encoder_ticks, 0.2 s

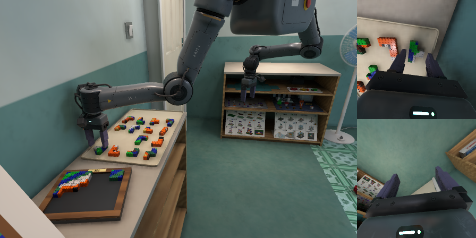R joints -18 43 0 107 -82 -50 96, 267 -379 29, 0 0 -100, 0 100 0, 94. L joints 13 12 49 74 -63 -92 -46, 388 542 39, 0 0 -100, 85 52 0, 52. Torso joints 502. Base. Camera -404 839 481, 67 -62 -40, -69 -72 -2
1848,2532,2044,3265,1113,1484,3137,94,2191,2187,2611,2886,1327,1000,1526,52,502,0,0,2048

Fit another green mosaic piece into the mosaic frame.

1848,2532,2044,3265,1113,1484,3138,94,2175,2203,2582,2868,1347,1035,1534,52,502,0,0,2048
